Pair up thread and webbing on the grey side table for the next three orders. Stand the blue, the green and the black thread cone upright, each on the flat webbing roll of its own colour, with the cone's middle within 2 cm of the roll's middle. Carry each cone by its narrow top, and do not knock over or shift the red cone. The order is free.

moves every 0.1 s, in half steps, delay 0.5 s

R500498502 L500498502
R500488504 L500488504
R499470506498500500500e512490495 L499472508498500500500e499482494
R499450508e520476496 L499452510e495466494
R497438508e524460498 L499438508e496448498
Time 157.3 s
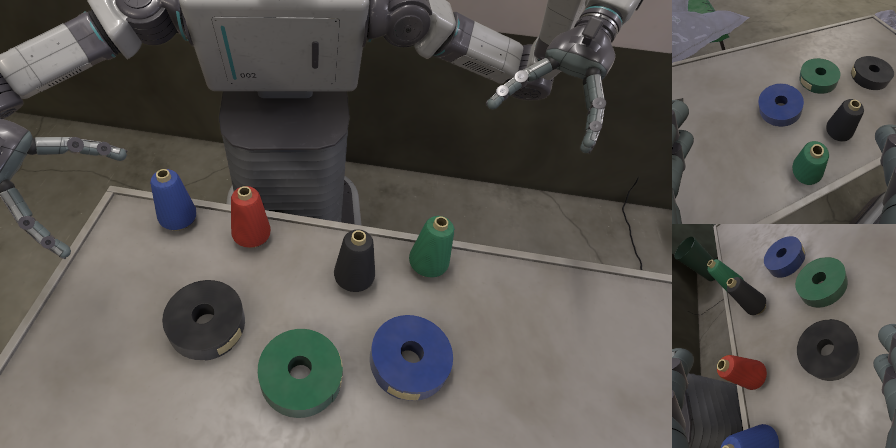C552 R421625357578562492460541418126t500425646i512574647m488574647e343641436 L582614391449554433420500560126t500575645i512426647m488426647e619658489

R499444506e522458498 L499444506e498444502
R500456500e522460498 L500454500e498448504
R500464496e520462500 L498462496e498452506
R500470496e520466502 L498470496e495458508
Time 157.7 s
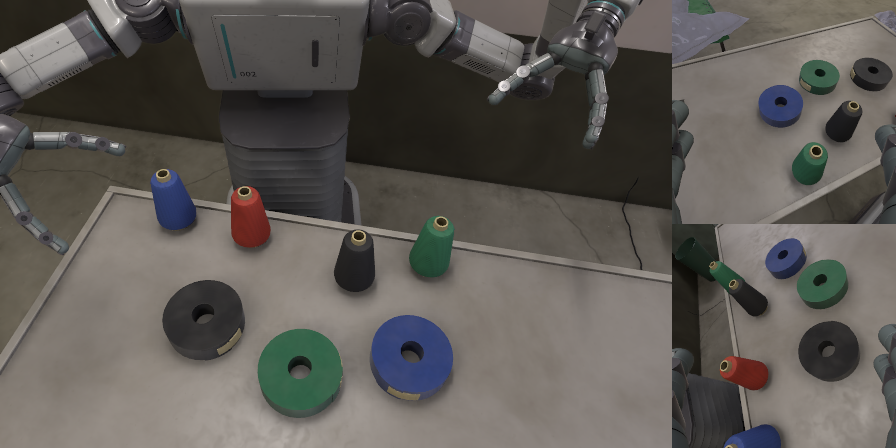C552 R422621357578562492460540418126t500425646i512574647m488574647e344640435 L582610391449554433420501560126t500575645i512426647m488426647e619657488

R498484498e518474506 L498484496e491472507
R498498498502500500500e514490501 L500494498502500500500e494486501
hold
R500502500
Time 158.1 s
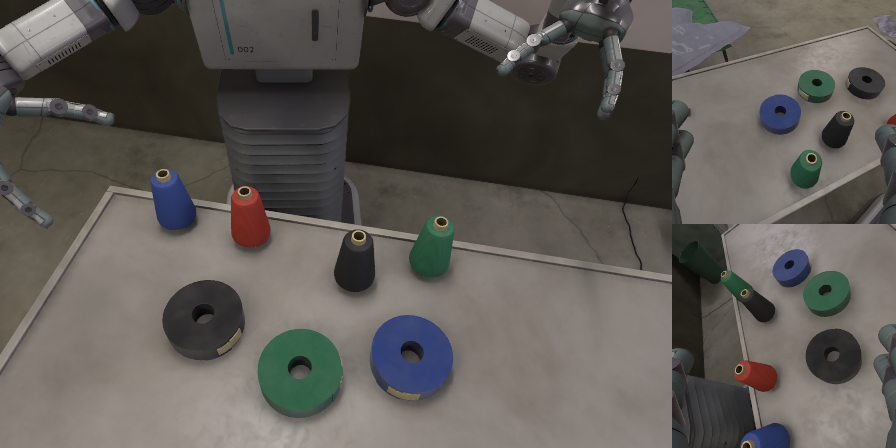C552 R421610358578562492460540418126t500425646i512574647m488574647e348631436 L582599392449554433420501561126t500575645i512426647m488426647e619646488

hold
hold
L490516505502500498500t500495500i500505500m500505500
L480540502504500494500t500489500i500511500m500511500
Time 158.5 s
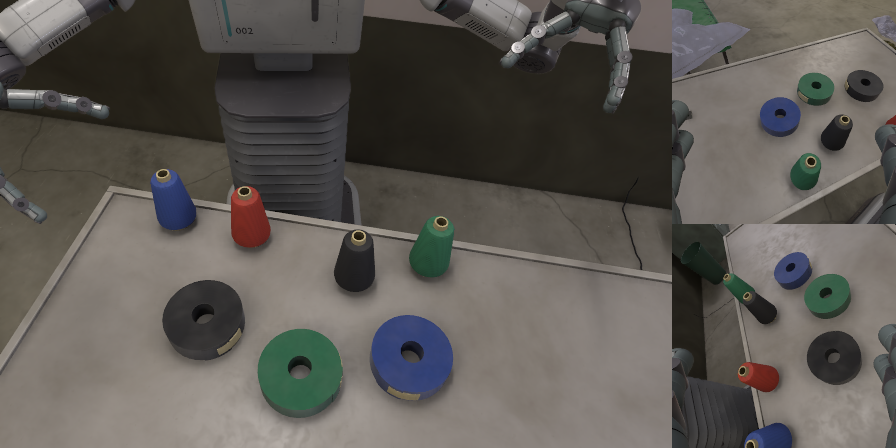C552 R421608357578562493460541418126t500425646i512574647m488574647e351626437 L582596391449555433421500561126t500575645i512426647m488426647e617640489

L470562497509500493500t500488500i500512500m500512500
L462576495513500491500t500490500i500511500m500511500
L458588496515500489500t500493500i500510500m500510500
L456596496515500487500t500494500i500504500m500504500
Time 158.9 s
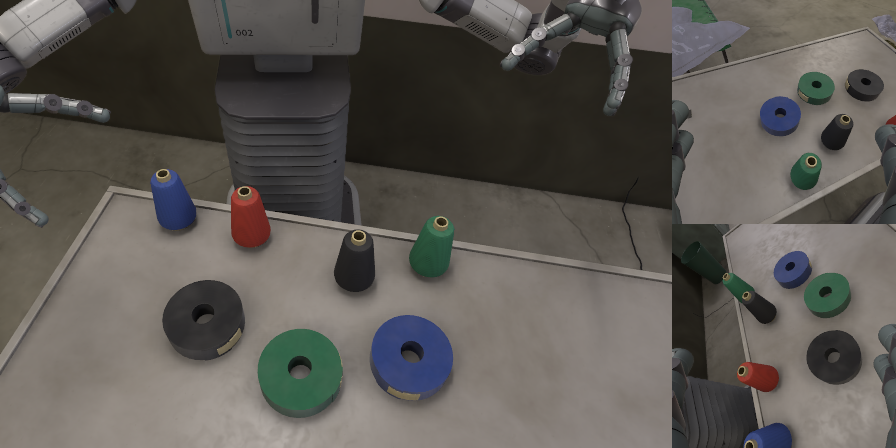C552 R421608357578562493460541418126t500425646i512574647m488574647e351626437 L582597391449555433420500561126t500575645i512426647m488426647e617640489

L456594496513500487500t500494500i500504500m500504500
L454598496515500487500t500503500
L456596496515500489500t500498501i500507500m500507500
L458598496515500489500t500500499i500502500m500502500
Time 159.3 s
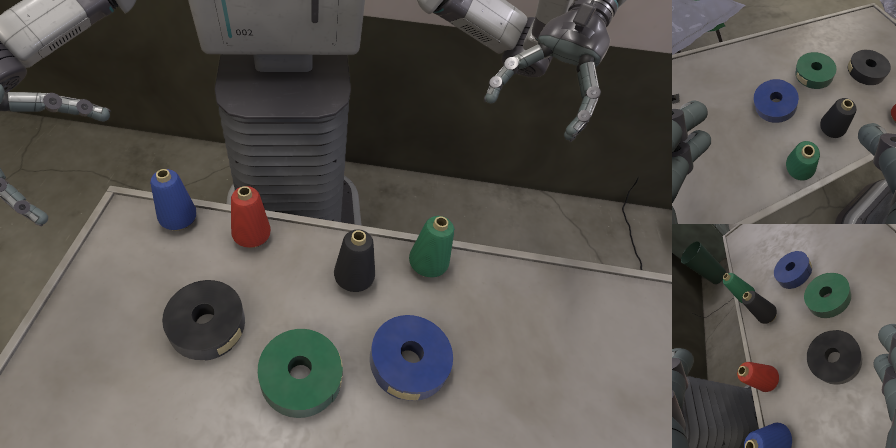C552 R421608357578562493460541418126t500425646i512574647m488574647e351626437 L576612390453562438420500561105t500562646i512440647m488440647e615644492

L460594499513502489500t500497500i500502500m500502500
L466584499511502489500t500491500i500505500m500505500
L474570500511500491500t500499500i500498500m500498500
L484552499509500493500
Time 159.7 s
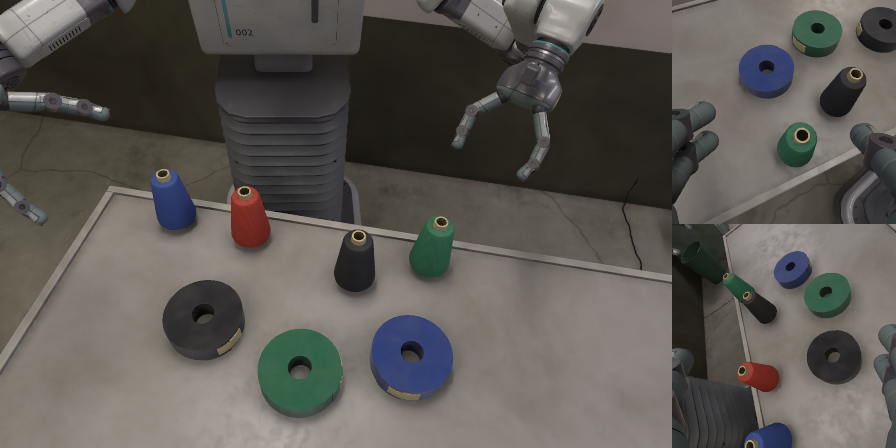C552 R421607357578562493460541418126t500425646i512574647m488574647e351626437 L567633388459573445420500561096t500558646i512445647m488445647e615645496

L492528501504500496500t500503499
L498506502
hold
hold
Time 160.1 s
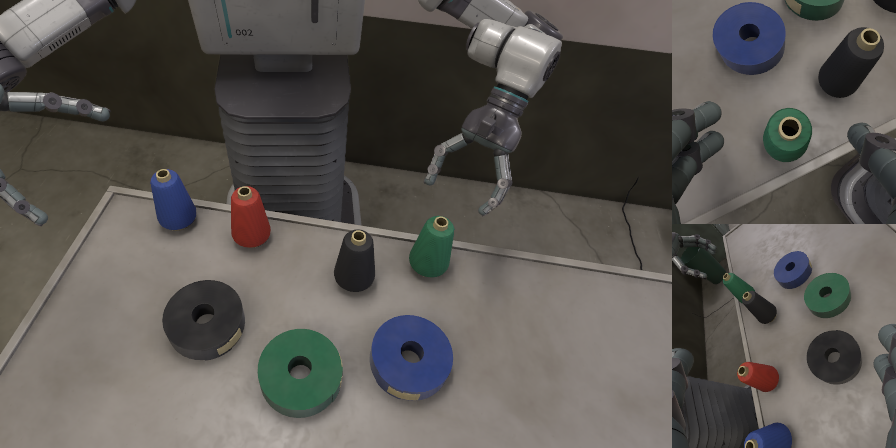C552 R421607357578562492460541418126t500425646i512574647m488574647e351626437 L559653388464581453421501561086t500553646i512450647m488450647e616643497

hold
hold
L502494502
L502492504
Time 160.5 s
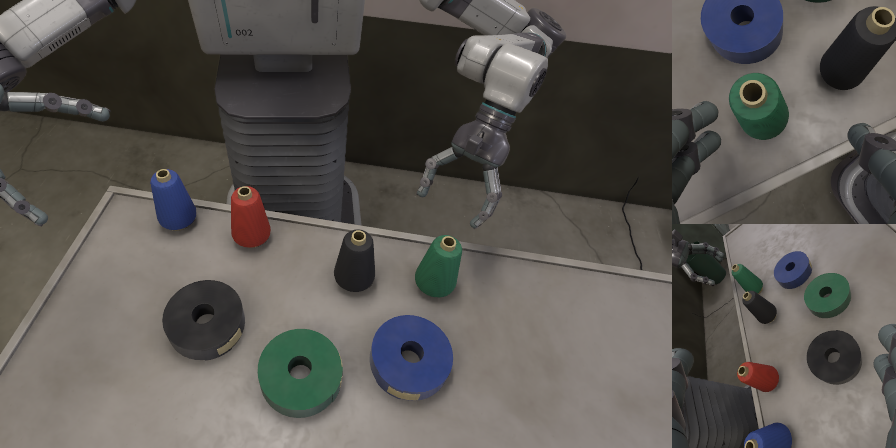C552 R421607357578562493460541418126t500425646i512574647m488574647e351626437 L557658387466583456421501561092t500555645i512446647m488446647e617641496

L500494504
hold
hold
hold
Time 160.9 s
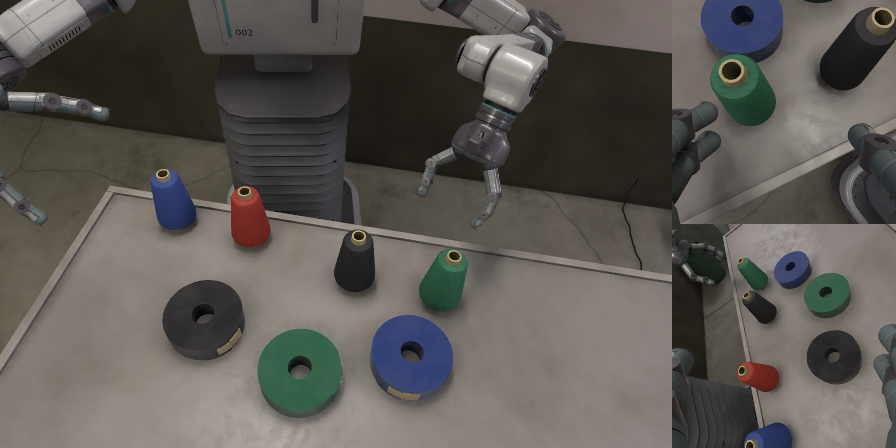C552 R421607357578562492460541418126t500425646i512574647m488574647e351626437 L557658387466583456421500561092t500555645i512446647m488446647e617641496

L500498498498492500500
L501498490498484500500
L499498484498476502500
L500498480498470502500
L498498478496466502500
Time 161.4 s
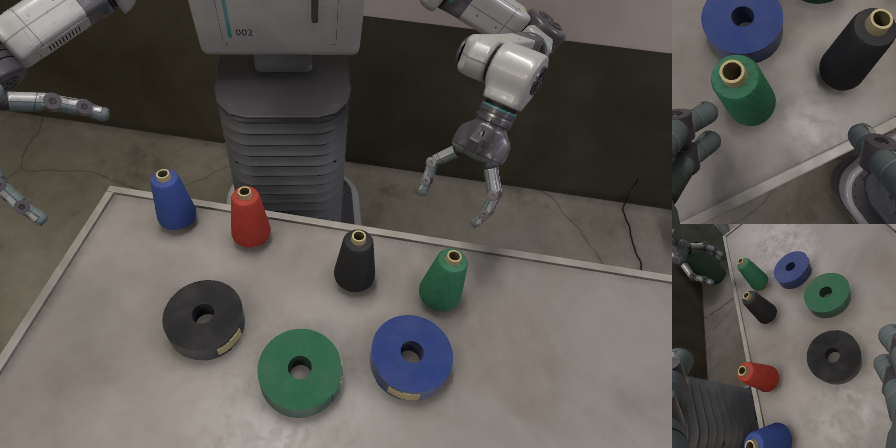C552 R421607357578562492460541418126t500425646i512574647m488574647e351626437 L557658387466583456421501561092t500555645i512446647m488446647e617641496

L500498478496464500500
L500498476496462500500
L500498474496462502500
L498500474496462502500
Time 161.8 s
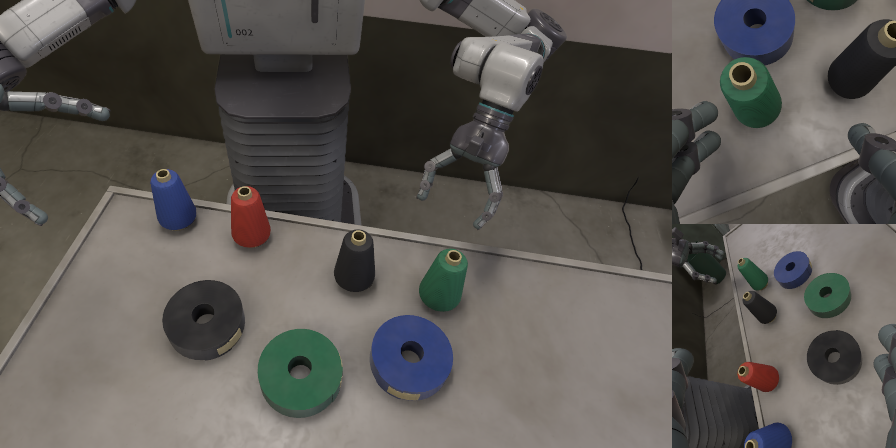C552 R421607357578562492460541418126t500425646i512574647m488574647e351626437 L558658385471582452415501553092t500555645i512446647m488446647e617641495

L498500474496462502500
L500498476496464502500e474526456
L500498478496468502500e473524458
L499498484498474500500e475520462
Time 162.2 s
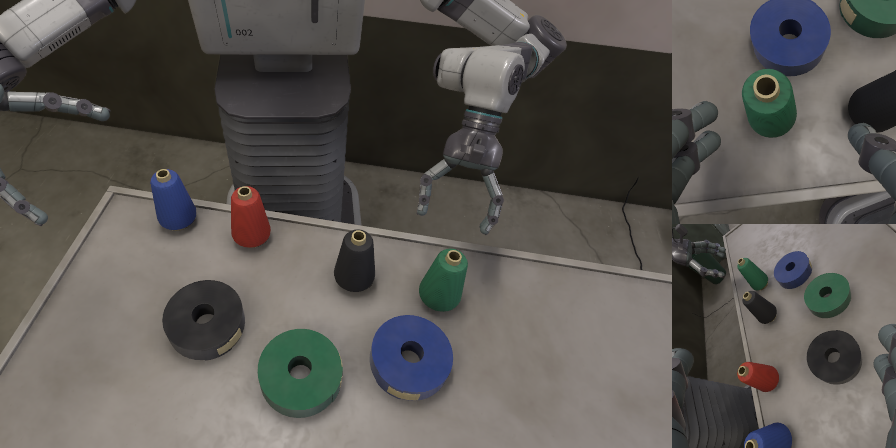C552 R421607357578562492460541418126t500425646i512574647m488574647e351626437 L558658380484581444404501529092t500555645i512446647m488446647e616643489

L499498488498480500500
L499496494498488500500
hold
L500498502
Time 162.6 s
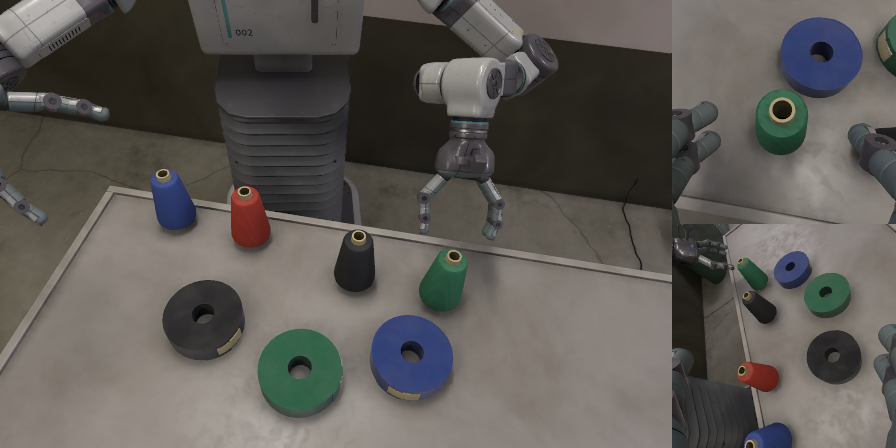C552 R421607357578562492460541418126t500425646i512574647m488574647e351626437 L558658373499579439400500502092t500555645i512446647m488446647e611649481

L502498502
hold
hold
hold
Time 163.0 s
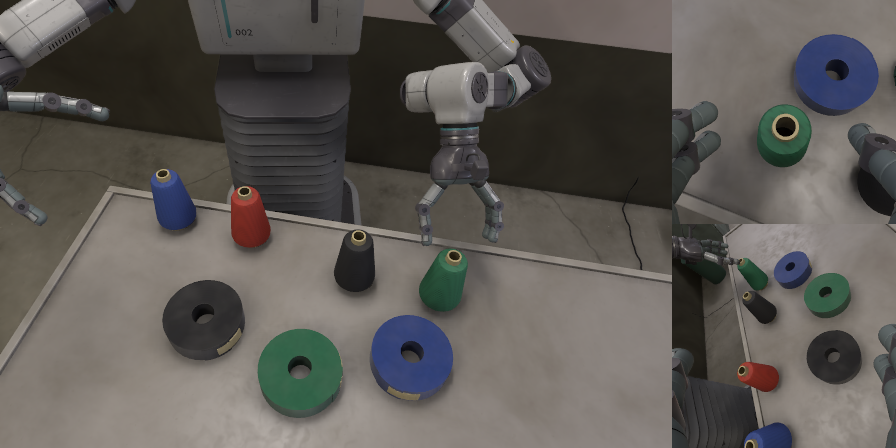C552 R421607357578562492460541418126t500425646i512574647m488574647e351626437 L558658370508579439401500487092t500555645i512446647m488446647e607652475

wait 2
L502526498t500492500i500505500m500505500
L503550492t500486500i500510500m500510500
L503560492t500487500i500511500m500511500
L502552494t500493500i500511500m500511500
L500542498t500497500i500512500m500511500e497506510
L500524500t500498500i500512500m500512500
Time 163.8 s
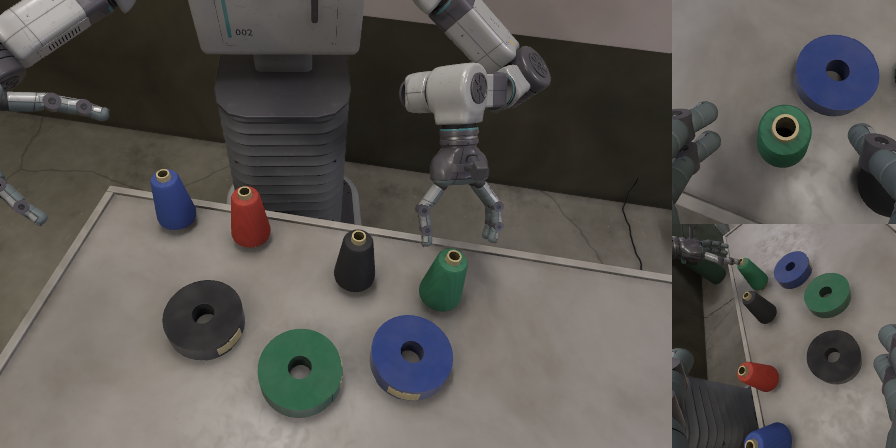C552 R421607357578562492460541418126t500425646i512574647m488574647e351626437 L558659370508579439401500487092t500555645i512446647m488446647e607652475

L502510502t500496500i500512500m500512500
L500502502t500491500i500511500m500512500
Lt500488500i500506500m500506500
L500498502t500499500i500502500m500501500
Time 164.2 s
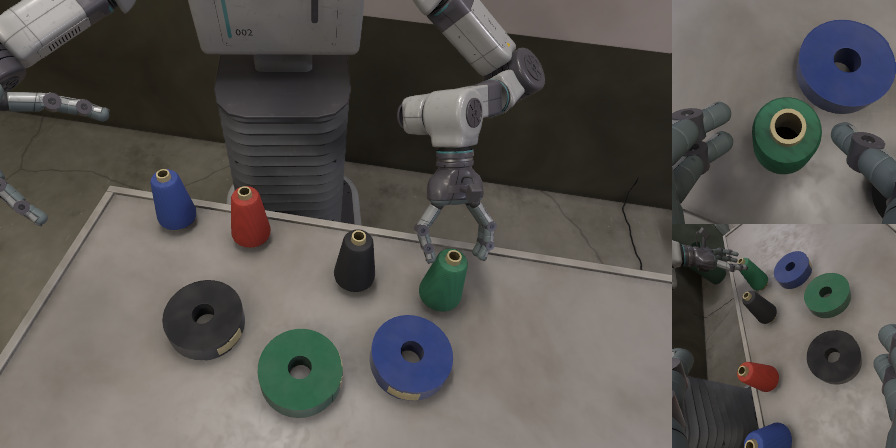C552 R421607357578562493460541418126t500425646i512574647m488574647e351626437 L559670368508579439401500487069t500542645i512456647m488456647e606655479

Lt500496499i500504498m500506498
Lt500491498i500509497m500511497
L502496502t500485497i500511497m500513497
L500480502
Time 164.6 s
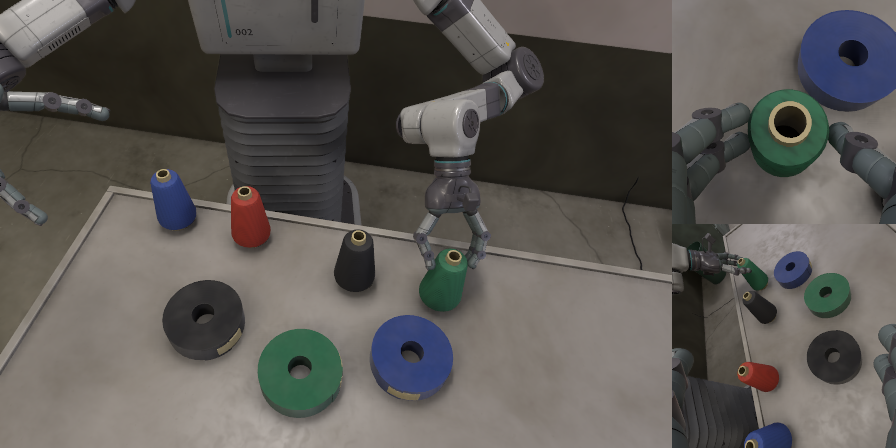C552 R421607357578562492460541418126t500425646i512574647m488574647e351626437 L558674368508579439401500487052t500538645i512470647m488469647e606655480

L496462500t500484497i500511498
L487442493498502500500m500512497
L479432490500504500500
L471440486500506500500t500485497e484496448
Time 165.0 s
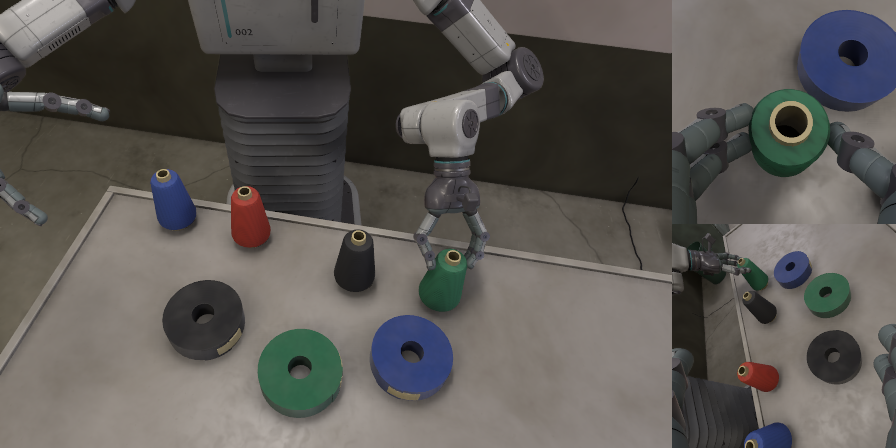C552 R421607357578562493460541418126t500425646i512574647m488574647e351626437 L558674368508579439401500487049t500537646i512472646m488471646e606655480

L469458485500506500500e484496452
L481478490
hold
hold
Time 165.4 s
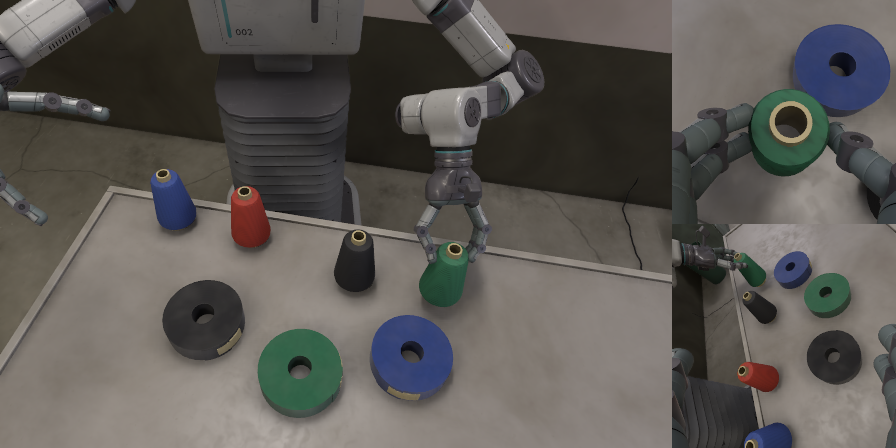C552 R421607357578562492460541418126t500425646i512574647m488574647e351626437 L557666367508578439401500488048t500536645i512472647m488471647e605655477

hold
L485488493500504500500
L464480479500508500500
L441478465500510500500
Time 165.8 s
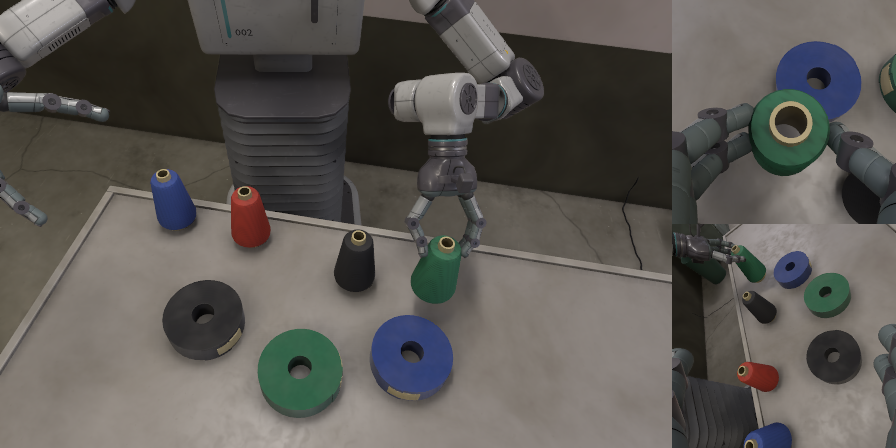C552 R421608357578562493460541418126t500425646i512574647m488574647e351626437 L552659364506579439400500491048t500536645i512472647m488471647e602654468

L427484458500512500500
L418486451498516500500
L410486446498518502500e440496429
L406488446500516502500e440492429
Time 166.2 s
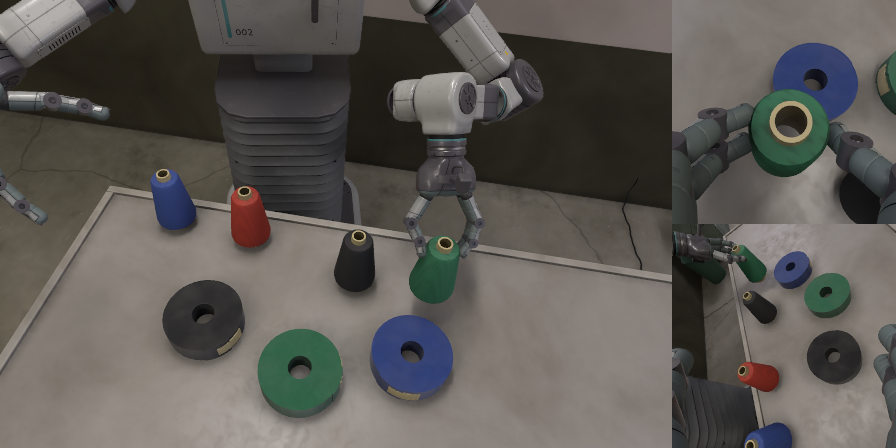C552 R421607357578562492460541418126t500425646i512574647m488574647e351626437 L550658363505579439400501493048t500536645i512472647m488471647e602654467

L408492448500516500500e437490434
L406496446498518500500e433490440
L408496444498518500500e432486446
L414500449498516502500e436484452
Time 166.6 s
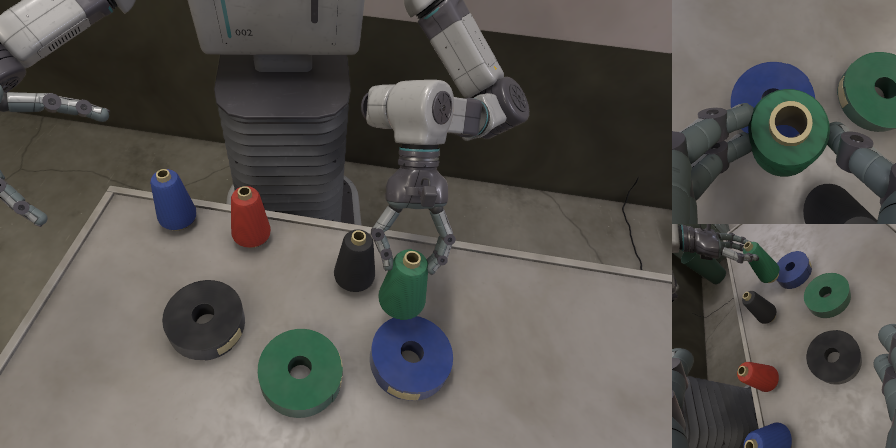C552 R421608357578562493460541418126t500425646i512574647m488574647e351626437 L534655353499579438400501503048t500536645i512472647m488471647e591656453

L423504455500514502500e443484459
L435514462500512502500
L448522470498510500500
L465528481498508500500
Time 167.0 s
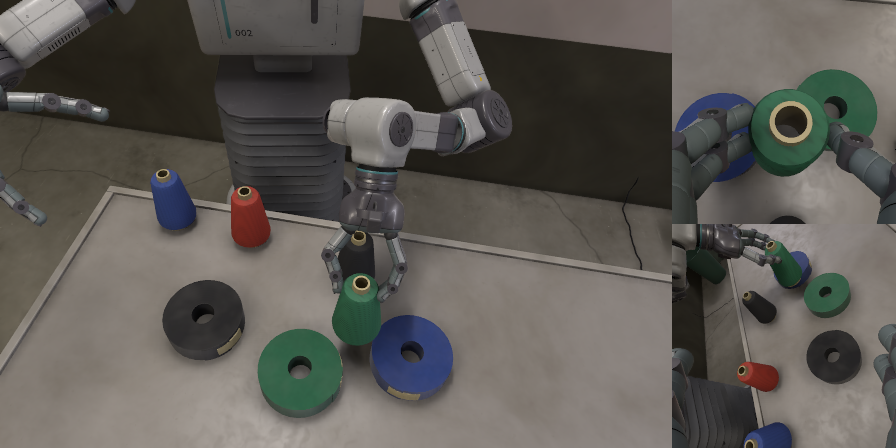C552 R421607357578562493460541418126t500425646i512574647m488574647e351626437 L514654340491579439401501515048t500536645i512472647m488471647e579654440

L481528488
L492524497
L498518500
L502510502
